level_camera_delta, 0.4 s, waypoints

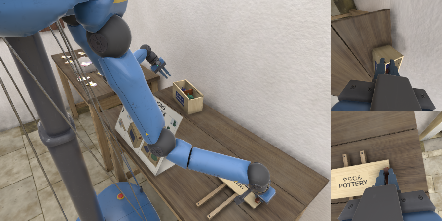R 355 764 502, 35 90 26, 59 0 -81, 13. L -1 649 1340, 61 79 2, 77 -60 22, 14. Base. Camera 803, -1 57 82, 100 2 0

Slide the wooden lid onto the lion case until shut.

R500498500500500500487 L501497500500500500500 B500500500
